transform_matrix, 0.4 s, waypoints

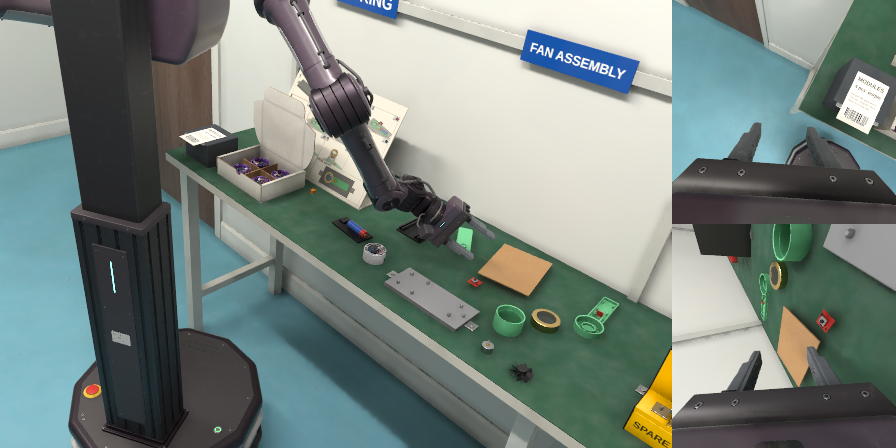R 170 -727 95, 9 -87 -49, -4 49 -87, 61. L 408 280 169, 38 -5 -92, -13 -99 0, 61. Base. Camera -1015 -651 829, 83 18 -53, 27 -96 9
right matrix: -0.995 -0.044 0.085 0.170 -0.096 0.486 -0.869 -0.727 -0.003 -0.873 -0.488 0.095; gripper: 0.061
left matrix: 0.917 -0.133 0.377 0.408 -0.123 -0.991 -0.051 0.280 0.380 0.000 -0.925 0.169; gripper: 0.061
base: 0.000 0.000 0.000

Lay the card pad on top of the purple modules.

right matrix: -0.997 -0.038 0.072 0.174 -0.081 0.488 -0.869 -0.749 -0.002 -0.872 -0.489 0.053; gripper: 0.082
